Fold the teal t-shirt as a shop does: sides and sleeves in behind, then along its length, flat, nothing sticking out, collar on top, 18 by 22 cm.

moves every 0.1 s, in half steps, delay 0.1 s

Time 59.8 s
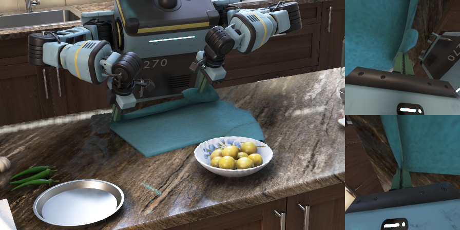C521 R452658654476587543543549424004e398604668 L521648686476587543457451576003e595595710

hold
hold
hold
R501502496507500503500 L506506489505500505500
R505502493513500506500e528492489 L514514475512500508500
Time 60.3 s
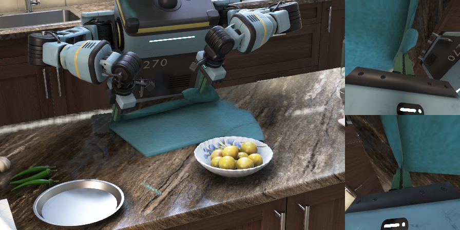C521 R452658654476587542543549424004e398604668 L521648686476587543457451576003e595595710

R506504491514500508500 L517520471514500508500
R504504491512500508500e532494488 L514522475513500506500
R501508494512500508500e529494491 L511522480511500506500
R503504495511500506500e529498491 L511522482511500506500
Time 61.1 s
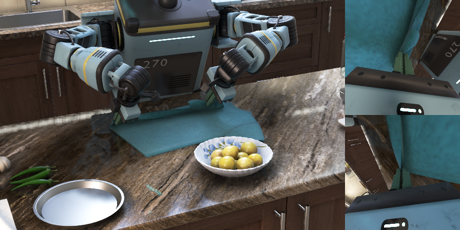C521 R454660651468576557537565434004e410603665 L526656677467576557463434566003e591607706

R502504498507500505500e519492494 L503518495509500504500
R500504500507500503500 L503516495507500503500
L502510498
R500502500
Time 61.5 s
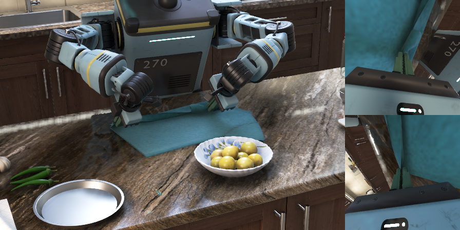C521 R454661651466571561535570438004e414602664 L527661675465571561465430562003e589611705

hold
hold
R503500493498500498500e506492499 L500502498
R506500489493500497500e508486501 L500504498
R504500491e504488501
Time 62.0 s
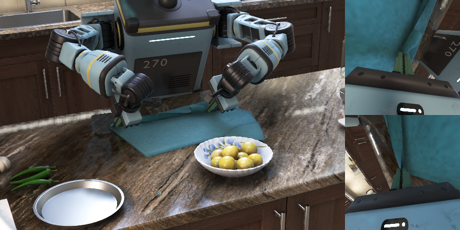C521 R454661650466571561535570438004e415602664 L527661675465571561465430562003e589612705

R500502498498500500510 L500500502500500500510
R498498502500500500508 L498496502500500500508
R497496507502500500514 L497496507500500500508
R497492505 L497494507
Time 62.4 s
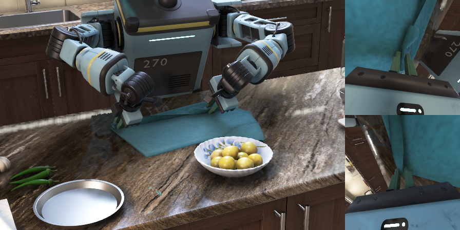C521 R455661649466573559536568436012e415600664 L527661675465571561465430562011e589612705

R497494505500500500509 L497492505500500502516
R497494507 L497492505
R497494507500500500508 L497494507500500500508
R497494507 L497494507
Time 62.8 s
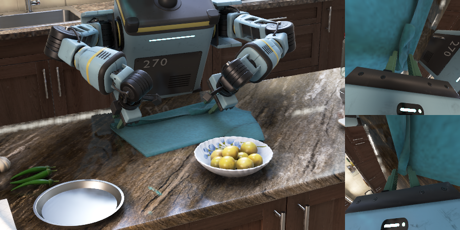C521 R454660651466573560536568437028e414599664 L526660676465571561465429561028e590611705

R497494505 L497492505
R498496502
hold
hold
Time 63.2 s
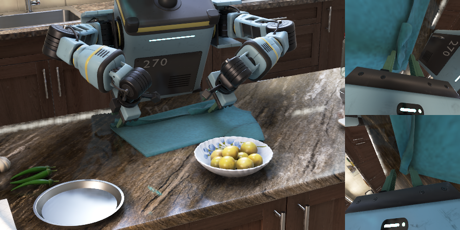C521 R453658652466573560536568437036e413599665 L526658678465571561465429562036e591610706

hold
hold
R500502500489500494503 L499502504488502492503
R502502498477500488504 L497504507477502486506
R502502498473500485500 L495502507471500485500
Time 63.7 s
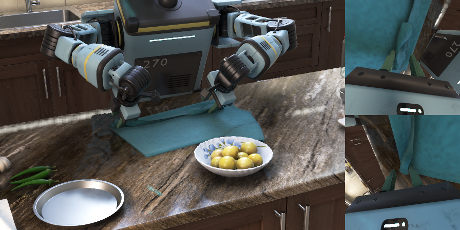C521 R453659651469577555538564433040e411598665 L526659678468576557463435566042e591609706

R504504497473500485500 L497504505471498485500e512460510
R503504495475500486500e464484517 L498504502473500485500
R503504493475500486503 L498504502473500485503
R503504495475500486500 L498506500473500485500
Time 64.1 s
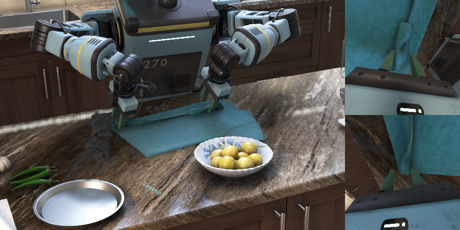C521 R454659651478589539544545422043e402595668 L525660679478589540456455578045e594601708

R503504495475500486500 L498508500473500485500
R505506493475500486500 L498508500473500485500
R505506493477500486503 L500508500475500486500
R505506493477500486500 L500508498477500486500
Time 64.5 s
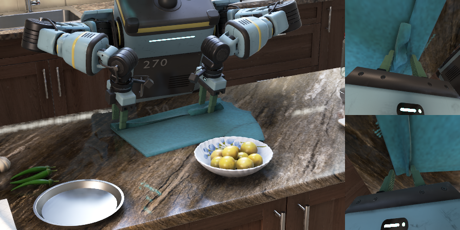C521 R455661650488597521547524415046e395594672 L524661679489597520452477585045e594595710

R505506493479500487500 L498506498477500488500
R506506489482498489500e482498511 L500506498482500489500
R508506486484500491500e487498508 L505504493486500492500
R509504484486500492500e496502503 L510502486489500494500
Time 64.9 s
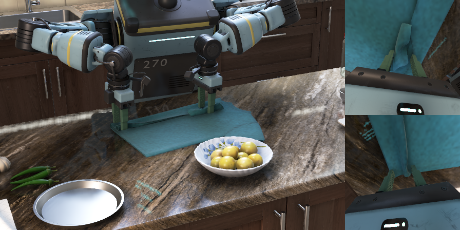C521 R456662648497600506549507413046e389594675 L524663678497600505451494587045e592590710

R511504480491500496500 L513502479491500496500e494488501
R511502480493500497500 L512502477
R511502480 L513500473
R511502482500500500500 L517500472
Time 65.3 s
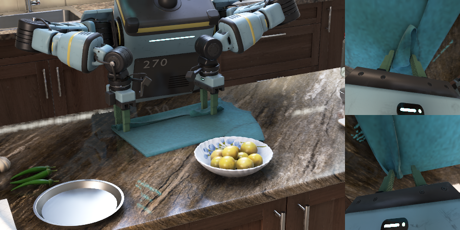C521 R458663644500600500549500413046e389594675 L527663674500600500451500587045e592588711

R511500482 L519500468
R511500480 L518500466
R511502480 L520500466
R511500480 L520500464
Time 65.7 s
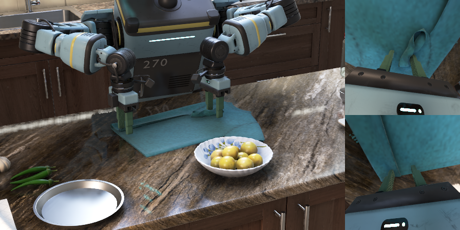C521 R461663639500600500549500413046e392595673 L531663667500600500451500587045e592590710

R513500479 L520500464
R514500477 L522500462
R514500475 L522500462
R513494473e523492492 L522494462
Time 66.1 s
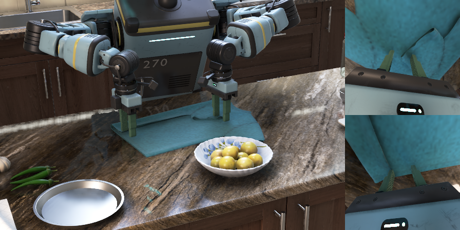C521 R464663634500600500549500413046e396595671 L536663659500600500450500587045e592592709

R515486471500500500497 L523484461
R518474466498500500497 L526472463
R522466464 L528462462
R522460462500500500500 L527456461
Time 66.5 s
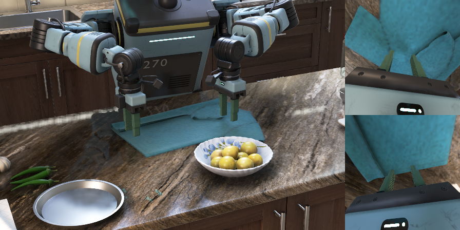C521 R467659628500600500549500413043e402594669 L541659650499600500451499587045e591593708

R520460464 L526456463
R512476477 L516472477e489488498
R504492491 Le496492501
L500500500
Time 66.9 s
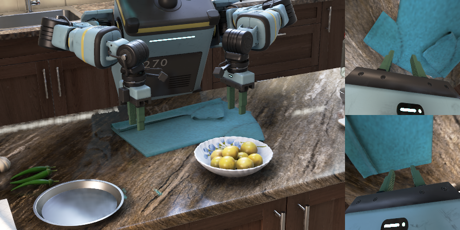C521 R471652621500600500549500413043e409592667 L545651644500600500450499587045e589591708

hold
L502500498
R504502491 L508502488
R509502482500500500497 L513504479500500500497
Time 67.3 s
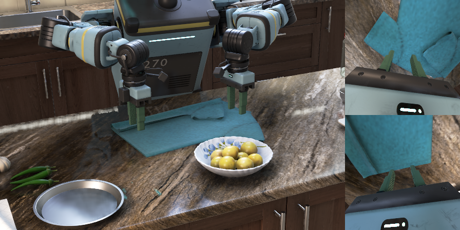C521 R471652621500600500549500413043e409592667 L546651644500600500451500587045e589590708

R514506475 L517506471
R515508471 L520508466
R515510469 L522512464
R515512471498500500497e533506492 L522516466
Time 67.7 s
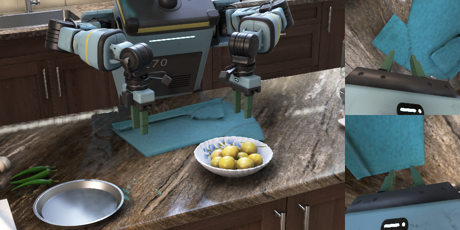C521 R474654615500600501549500413040e414594665 L550653637499600500450499587042e586593706

R515516471e533504494 L520518466
R513516473 L520518466
R510520478 L517522471
R509524480 L516524475498500498500
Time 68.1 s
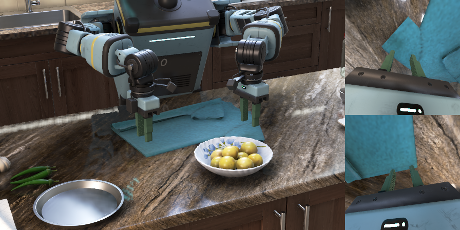C521 R477657609500600500549500413038e421595664 L554657630499600501450499587042e581598703

R507522482 L513524479
R506518487 L511520484
R503510493 L506514491
hold
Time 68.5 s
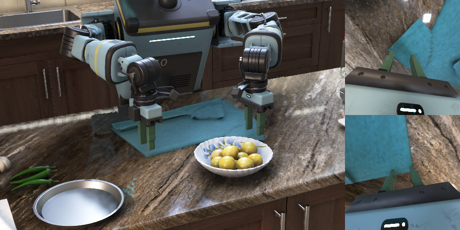C521 R479662606500600500549500413038e426599663 L557662626500600500450500587042e577602701

hold
hold
R502504500 L500502498
R502508498 L501506496
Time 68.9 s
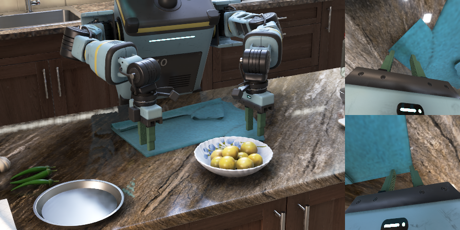C521 R479662606500600500549500413038e426599662 L557662626500600500450500587042e577603700

R502510498 L501510496
R500510498 L502510498
R500510500 L502510498
R500510500 L502510498
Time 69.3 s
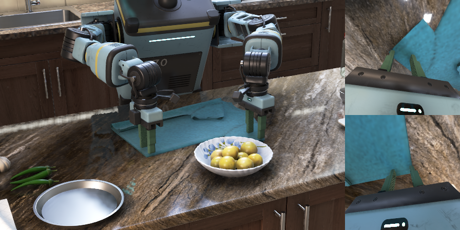C521 R479664606500600500549500413038e427601662 L557664625500600500450500587042e576604700

R500510500 L500510500
R500508500 L500508500500500500497
hold
hold
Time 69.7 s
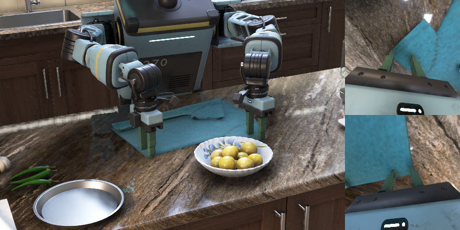C521 R479666606500600500549500413038e427602662 L557665625500600500450500587039e575605700

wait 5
R502502498
hold
hold
hold
R500504502 L498506502
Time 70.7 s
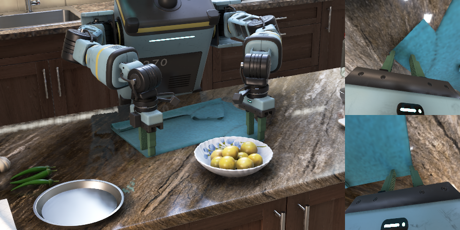C521 R479666606500600500549500413038e427602662 L557665625500600500450500587039e575605700

R499504504500500500493 L497506505500500500494
R497504505 L497506507
R496504503500500500495 L497506507502500500495
R497504505 L497506507
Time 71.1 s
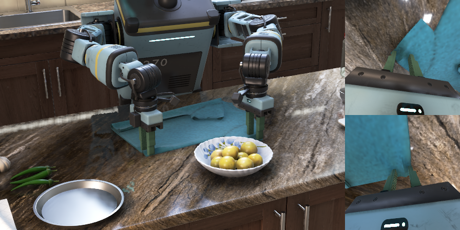C521 R479666607500600500549500413026e426602662 L557665626500600500450500587028e577604700

R497504505500500500495 L497506505500500500494
R497504505 L497506507
R497504505500500500495 L497506507500500500494
R497504505 L497508507
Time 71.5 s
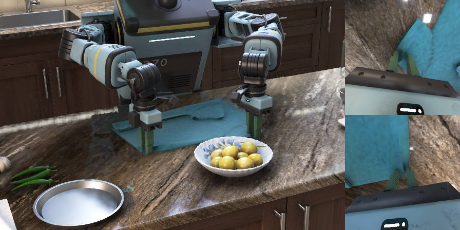C521 R478666608500600500549500413016e424601662 L556665627500600499450500587017e578604701

R497504505500500500495 L497508507502500500494
R495504505 L497506507
L497508507
R498504502
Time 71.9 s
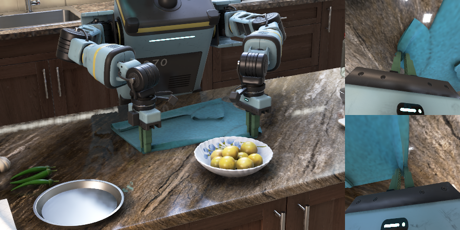C521 R477666609500600500549500413011e423601662 L555665628500600500450500587011e579603701

hold
hold
R498504500502500500497 L500508502502500500497
hold
L498508502
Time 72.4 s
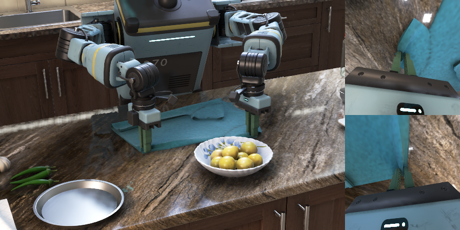C521 R477666609500600500549500413011e422601663 L555665629500600500450500587010e580603701

hold
hold
R500504500500500500495 L500508502500502500495
hold
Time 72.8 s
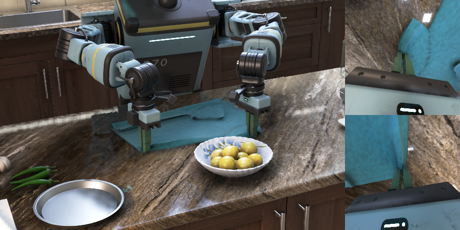C521 R477666609500600500549500413004e422601663 L555665629500600500451500587004e580603701

hold
R500504498
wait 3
R500502500498500498500 L498498502500498498500
R498498500495500497500 L497488507498498498500
